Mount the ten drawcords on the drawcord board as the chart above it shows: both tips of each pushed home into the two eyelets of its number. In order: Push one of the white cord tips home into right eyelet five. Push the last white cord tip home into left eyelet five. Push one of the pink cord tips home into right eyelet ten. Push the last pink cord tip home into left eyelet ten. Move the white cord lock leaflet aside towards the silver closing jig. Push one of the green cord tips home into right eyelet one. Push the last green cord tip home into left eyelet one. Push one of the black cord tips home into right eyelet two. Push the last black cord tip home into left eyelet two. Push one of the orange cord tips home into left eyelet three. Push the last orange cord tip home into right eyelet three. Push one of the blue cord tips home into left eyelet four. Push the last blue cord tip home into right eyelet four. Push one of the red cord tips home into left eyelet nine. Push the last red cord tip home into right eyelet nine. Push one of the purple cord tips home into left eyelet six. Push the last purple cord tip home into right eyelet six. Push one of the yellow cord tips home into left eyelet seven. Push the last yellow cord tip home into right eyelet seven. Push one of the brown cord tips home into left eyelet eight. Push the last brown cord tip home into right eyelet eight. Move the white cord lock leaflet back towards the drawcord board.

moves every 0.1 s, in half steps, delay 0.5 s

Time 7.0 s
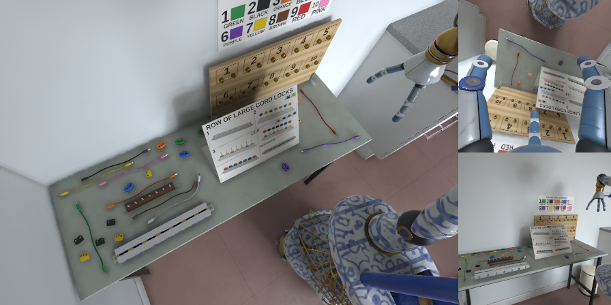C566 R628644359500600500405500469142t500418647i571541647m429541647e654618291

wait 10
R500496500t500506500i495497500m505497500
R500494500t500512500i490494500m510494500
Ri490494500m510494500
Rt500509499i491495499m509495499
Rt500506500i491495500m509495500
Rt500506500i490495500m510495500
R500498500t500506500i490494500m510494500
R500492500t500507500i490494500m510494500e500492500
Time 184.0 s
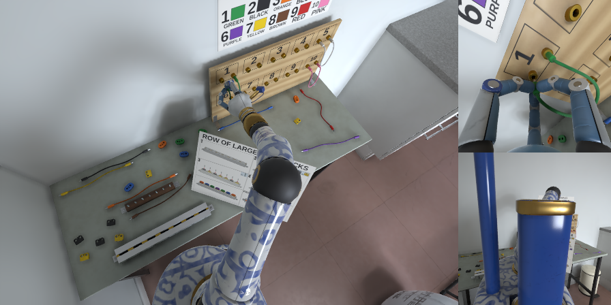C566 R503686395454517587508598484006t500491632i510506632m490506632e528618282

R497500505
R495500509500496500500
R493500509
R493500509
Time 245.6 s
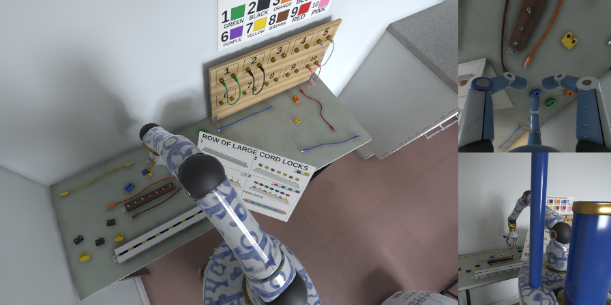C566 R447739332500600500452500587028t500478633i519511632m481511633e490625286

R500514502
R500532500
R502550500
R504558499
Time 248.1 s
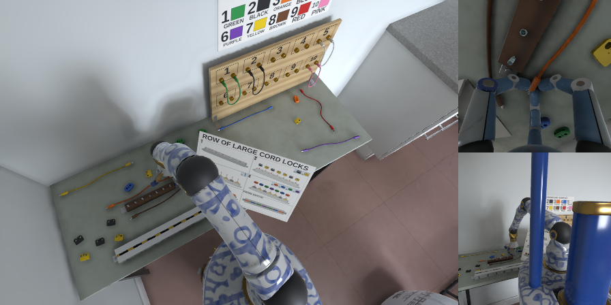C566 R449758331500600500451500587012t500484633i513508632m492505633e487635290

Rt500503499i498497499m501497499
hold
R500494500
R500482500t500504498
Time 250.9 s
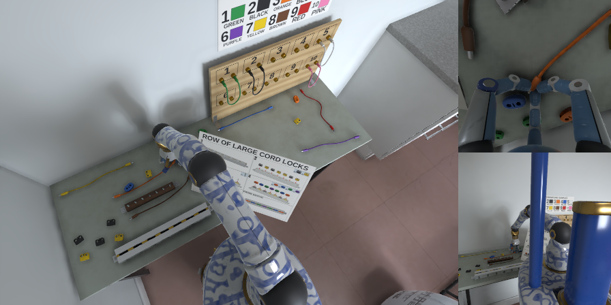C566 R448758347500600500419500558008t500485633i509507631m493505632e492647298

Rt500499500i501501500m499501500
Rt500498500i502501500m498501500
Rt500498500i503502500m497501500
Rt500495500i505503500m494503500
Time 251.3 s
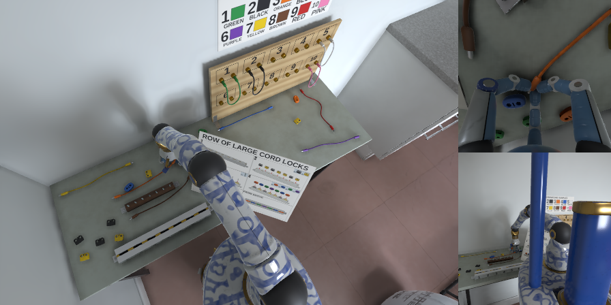C566 R448757348500600500419500558008t500485633i509507631m493505632e492647298

Ri506502501m492504501
hold
Rm495502501
Rt500500499
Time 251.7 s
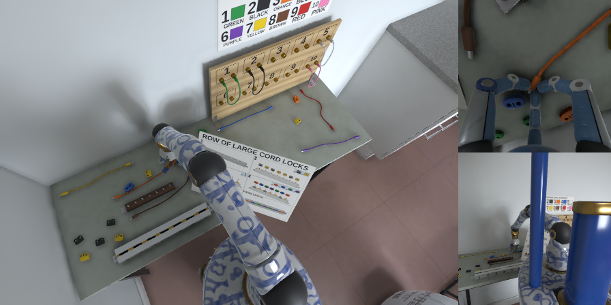C566 R448757348500600500419500558012t500483633i511508632m491506632e492647298

hold
Ri501500500
hold
hold
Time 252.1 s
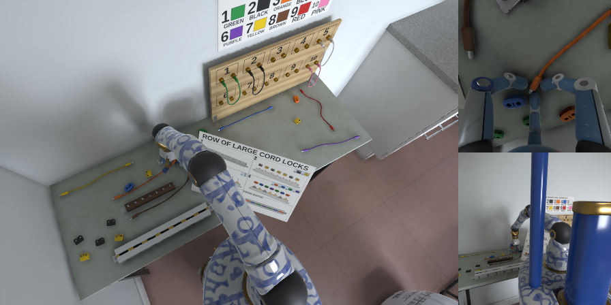C566 R448757348500600500419500558024t500479633i517510632m484510633e492647298

R500498500
R500494500
R500484500500498500500
R500472500500496500500
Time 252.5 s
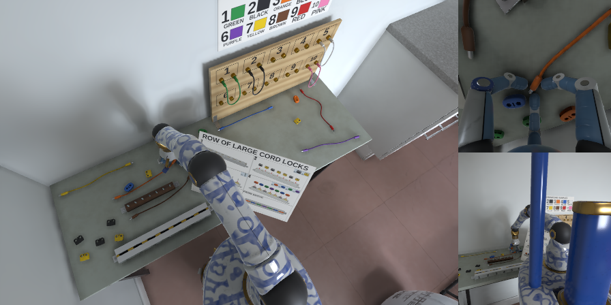C566 R448757348500600500419500558025t500479632i517510632m482510633e492647298

R500464498504480497500
R497462494505462495500
R495468491508440489500
R494476489510422484500
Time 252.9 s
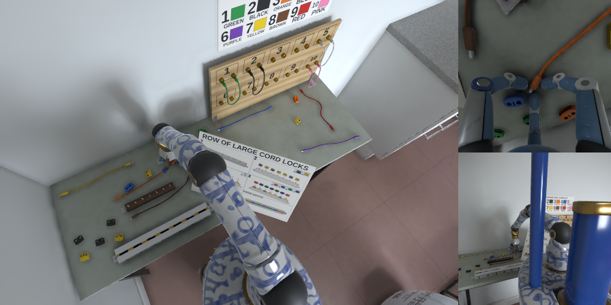C566 R448756348500600500418500558025t500479632i518510632m482510633e492646297

R494480487509414480500
R494482487509412478500
R492484487506412475500
R494484487506414473500
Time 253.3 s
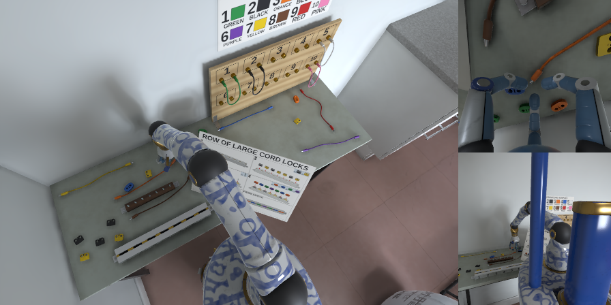C566 R448749347503600505406502534025t500479632i518510632m482510633e492639295

R494484487504418471500
R494484489502424471500
R495488491500442476500
R497492494500462484500
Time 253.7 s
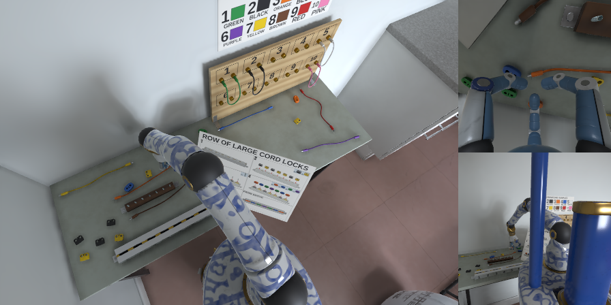C566 R447745344511598516405516472025t500479632i518510632m482510633e490635291

R500496498501482492500
hold
hold
R500516502507498495500
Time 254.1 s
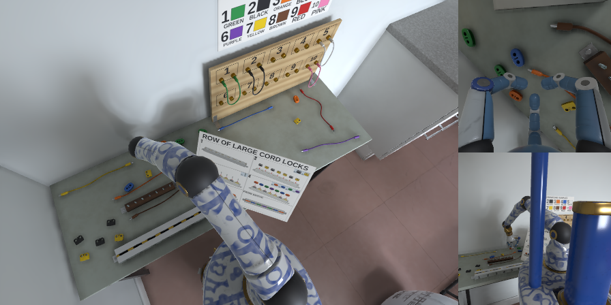C566 R446742342518595526438532428025t500479632i518510632m482510633e487633288

R501536508516494487500
R504552512526492482500
R504556514528490482500
R503548510519494489500
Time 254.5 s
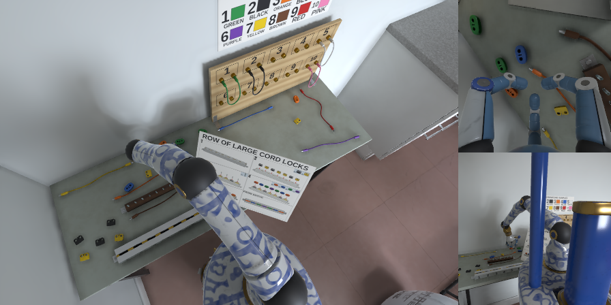C566 R446741342520594528445534424025t500479632i518510632m482510633e486632287

R503534506509498495500
R505522505
R504516501
hold
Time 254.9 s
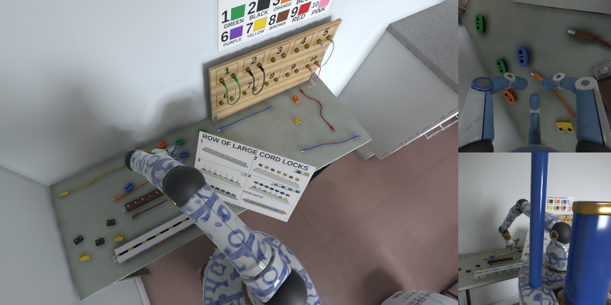C566 R447751345528586542454551427025t500479632i518510632m482510633e478641283

hold
R500502502
hold
Ri500501501m499502501
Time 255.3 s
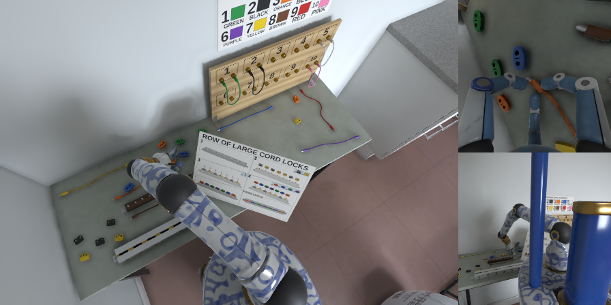C566 R448756346529584546456555429025t500479632i518510632m483510632e475646282

Rt500503500i498500500m502500500
R502504500t500505500i496498500m504498500
R502506502
R502506502t500504500i496498500m504498500
R502506502500500500500t500503500i496499500m504498500
R502508502t500503500i496499500m504499500
R502508502t500504500i496499500m504499500
R502508502t500504501i496499501m504499501
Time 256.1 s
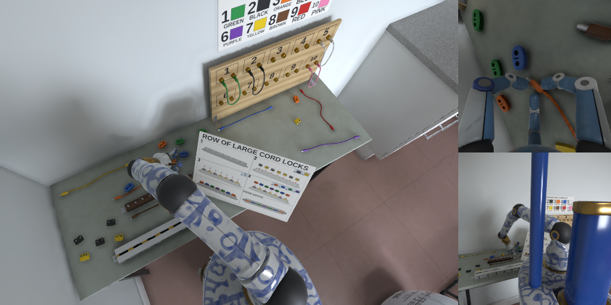C566 R447756346529584546456555429020t500482632i516508632m484508632e475646282

R502506502t500499500i499501500m501501500
R502500502t500501499i496500498m503499498
R502492502498500500500t500502498i495499496m505499496
R498474498493500505500
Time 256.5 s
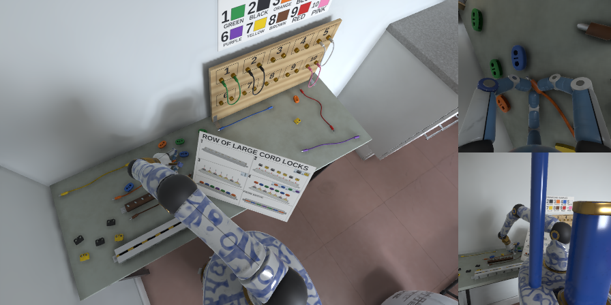C566 R447757346529584546456554429011t500486632i513505632m488505632e475646282

R495460493485500510500t500502498i495498496m506498496
R493460493480500513500t500502499i494498496
R493468495479500511500t500502499i493497495m507497495
R495482497487500508500i492497495m508497495
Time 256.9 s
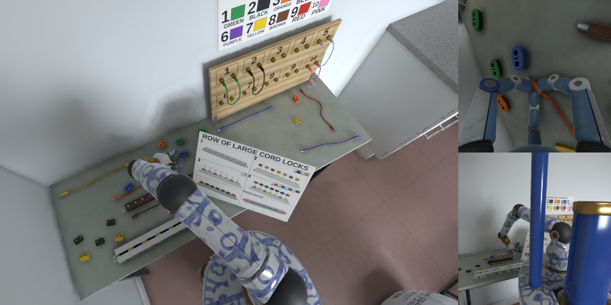C566 R448757346529584546456554428010t500487632i512506633m489505633e476646282

Rm508497494
hold
hold
R497490494500498498500i491498494m509498494
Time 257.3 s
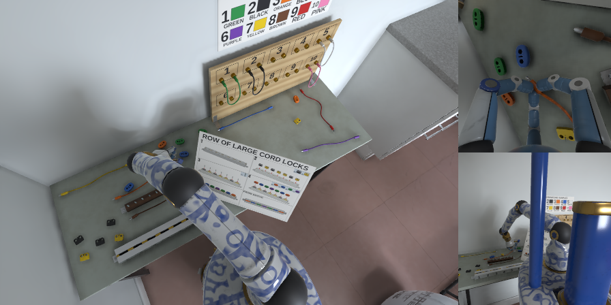C566 R446749345523590537453543423008t500489630i512505632m489505632e482638286

R490476487500496498500
R480454477498492498500
R473436468497490496500
R464418459497486494500m509499494
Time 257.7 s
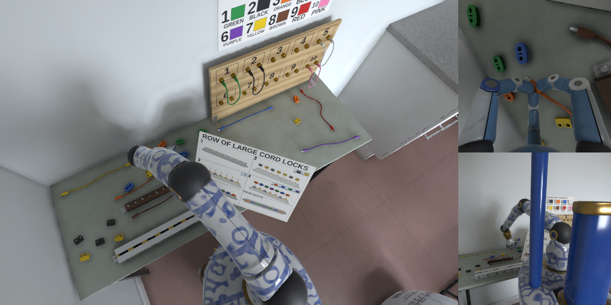C566 R446748344520592533452539422007t500490630i512505632m489504632e483637287

R456408450495484493500
R451406442495482493500
R447412439495480493500
R439422432495478491500t500500501
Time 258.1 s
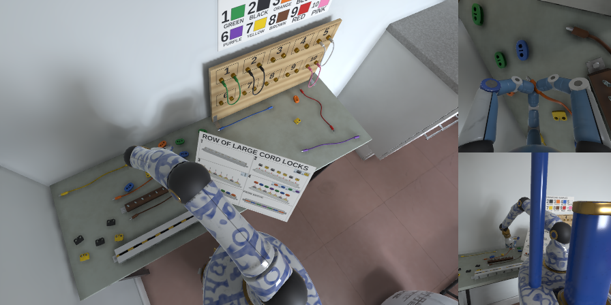C566 R443741341520592533455539419007t500490630i512505632m489504632e483631284

R435432427495476491500
R432440421495474491500
R432442419495474491500i491499494m510499494
R432444419493474491500
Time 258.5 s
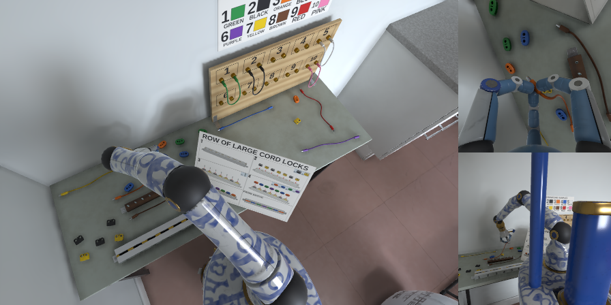C566 R433722330520592534468539413007t500490630i512505632m489504632e483622276

R432442421495472491500i490499494
R441434432497472494500
R453424444498474498500
R470408464501476504500
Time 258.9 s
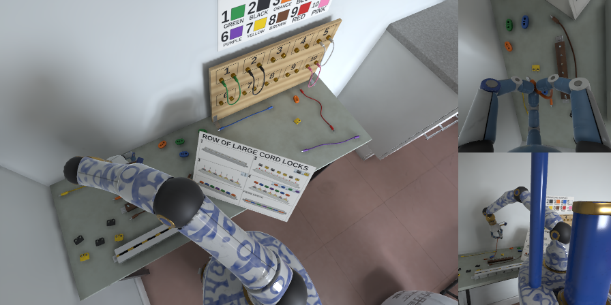C566 R419708314520592534487537408007t500490630i512505632m489504632e479620268

R485394480503478508500
R497384490506478511500
R501380496506478513500
R504380499508480513500
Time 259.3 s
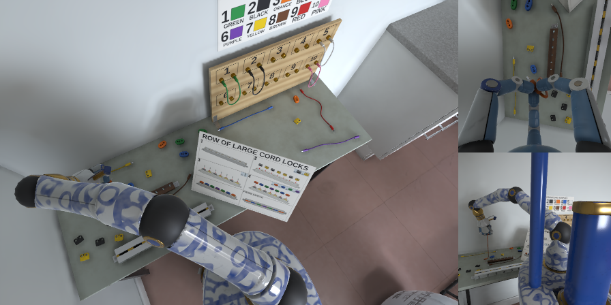C566 R406695299517592535507534406007t500490630i512505632m489505632e474621261

R504378501508480513500t500499501
R502378500508480513500
R504378499510480513500i490499493
R504380499512480512500
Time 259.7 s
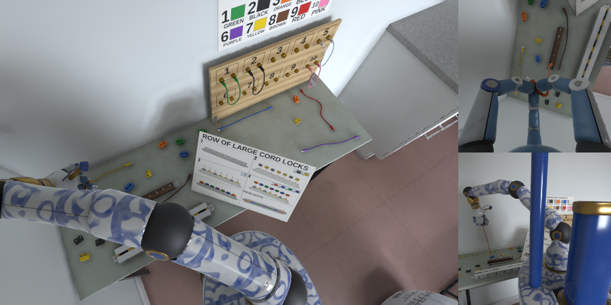C566 R403672294505592539521538410007t500490630i512505632m489505632e481609257

R504382499512480512500
R502394500512482510500m510499493
R502410500509484509500
R500438500507490505500
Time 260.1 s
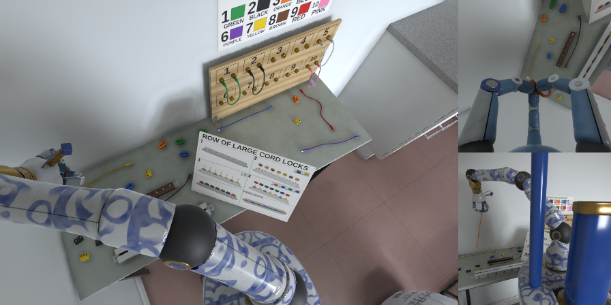C566 R403646295490589544530545416007t500490630i512505632m489505632e490600253

R500462500505494503500
R500482500
R502494500502500502500t500499501
hold
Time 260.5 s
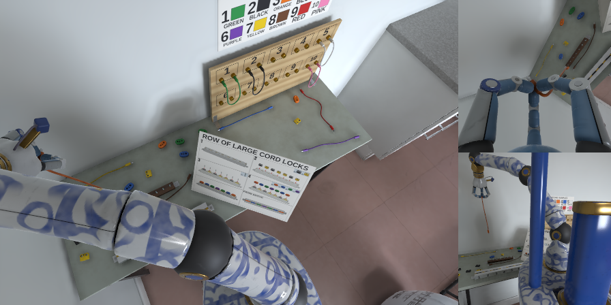C566 R403622295476584549537554425008t500490630i512505632m489505632e494597251

R500500500
B500499500
B497495500
B491488500
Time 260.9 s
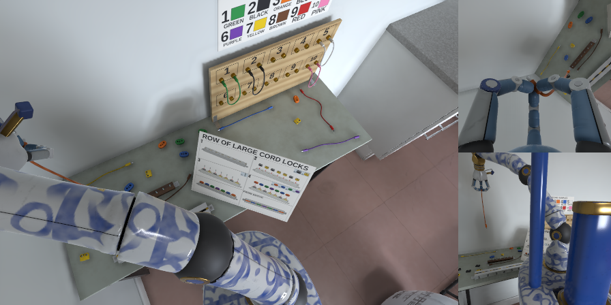C566 R403615295472582550539557428008t500490630i512505632m489505632e494597250

B485481500
B480473499
B476467499
B473463500
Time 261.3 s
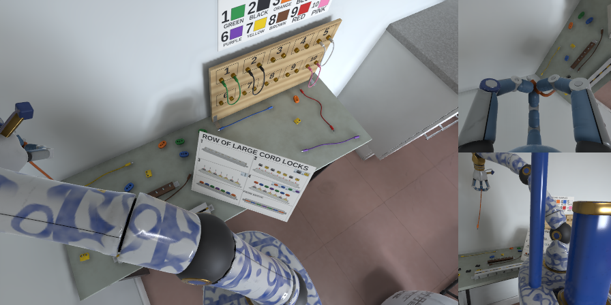C566 R403615295472582550539558428008t500489631i512505632m489505632e495596250

R502498500 B470460500
Rt500500501 B469459499
B470460499
B473463499
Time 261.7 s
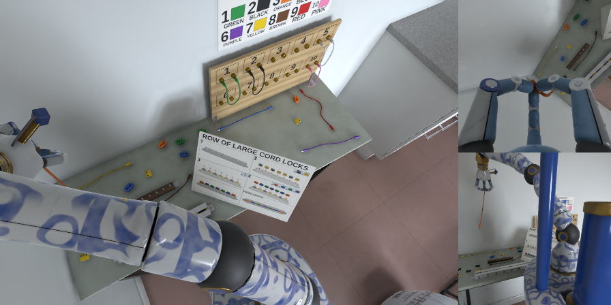C566 R414615291472582550539558428008t500489631i512505632m489505632e507596246

B477468500
B481475500
B486482500
B493490500
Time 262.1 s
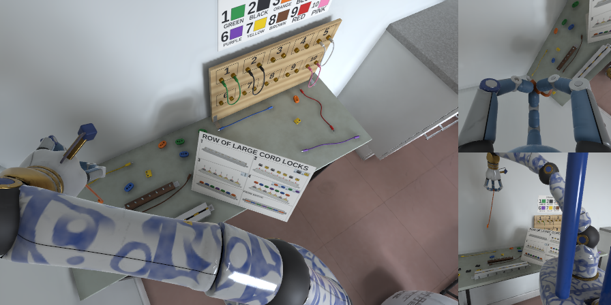C566 R434615284472582551538558428008t500489631i512505632m489505632e527596239

B499495500
B503494500
B507488500
B511482500
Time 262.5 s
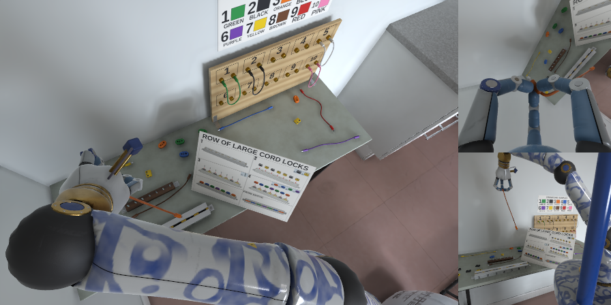C566 R449615280472582551538558428008t500489631i512506632m489505632e540596234

B514476500
B517470500
B520464500
B523459500
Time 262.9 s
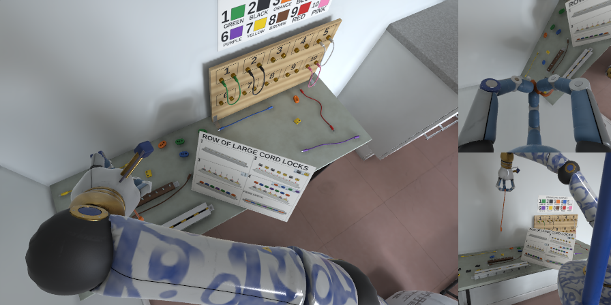C566 R451615280472582551538558428008t500489631i512506632m489505632e543596236

Rm510500494 B526454500
B528450500
B530446499
B532442499
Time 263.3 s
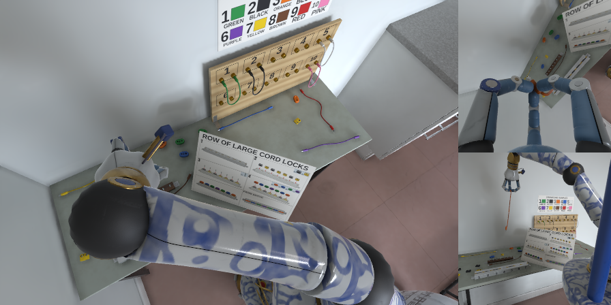C566 R460615290472582551538558428008t500489631i512506632m489505632e553596246

B534439500
B535438500
B536436500
B536435500
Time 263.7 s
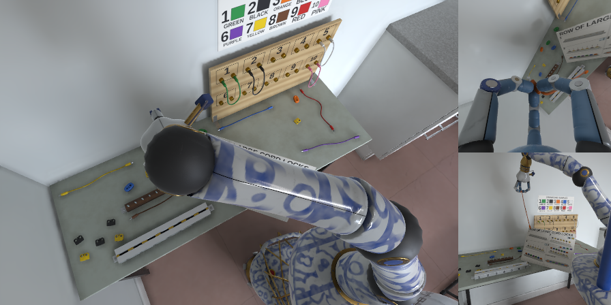C566 R476615306472582551538558428008t500489631i512506632m489505632e569596264

B537435500
B537435500
B536436500
B534438500
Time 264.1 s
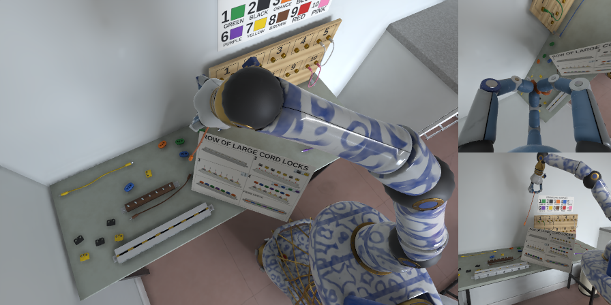C566 R496615328472582551538558428008t500489631i512506632m489505632e590596286

B533440500
B532443500
B531446500
B528450500
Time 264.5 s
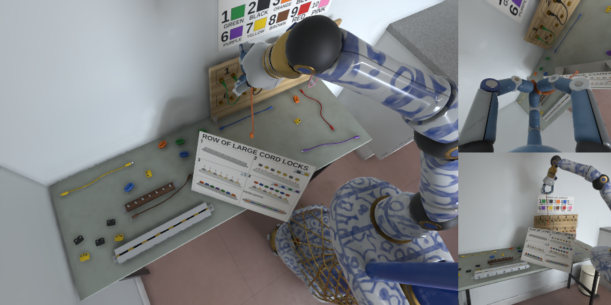C566 R518615351472582551538558428008t500489631i512506632m489505632e612596309

B525454500
B523459500
B520464500
B517470499
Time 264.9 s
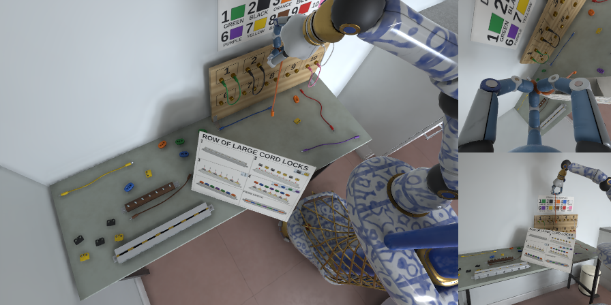C566 R538615372472582551538558428008t500489631i512506632m489505632e631596329

B514476499
B510482500
B506488500
B503494500
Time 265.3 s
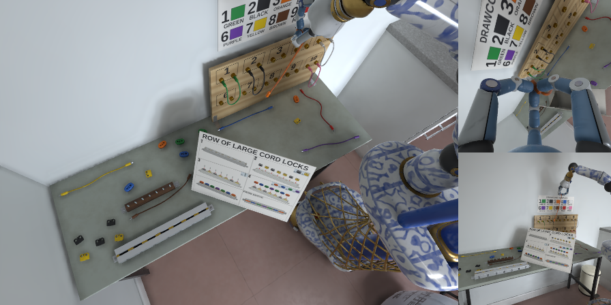C566 R553615387472582551538558428008t500489631i512506632m489505632e645596343

Ri490499494
hold
hold
hold
